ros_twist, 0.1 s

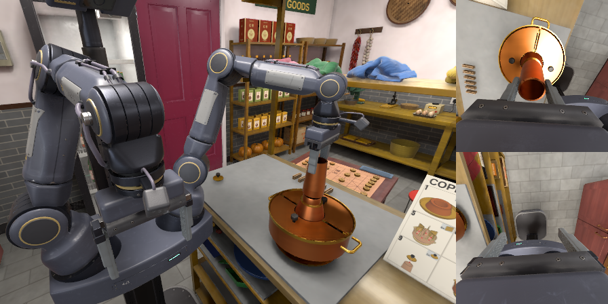R 375 -39 1172, 0 0 -100, 0 -100 0, 110. L 361 454 1162, -1 0 -100, 10 -100 0, 53. Base. Camera 664 -105 1458, -73 56 -40, 61 79 -1

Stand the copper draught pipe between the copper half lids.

right_twist: {linear: {x: 0.000, y: 0.000, z: 0.000}, angular: {x: 0.00, y: 0.00, z: 0.00}}
right_gripper: {position: 0.110}
left_twist: {linear: {x: 0.000, y: -0.001, z: -0.030}, angular: {x: 0.00, y: 0.00, z: 0.00}}
left_gripper: {position: 0.040}
cmd_vel: {linear: {x: 0.000, y: 0.000}, angular: {z: 0.00}}
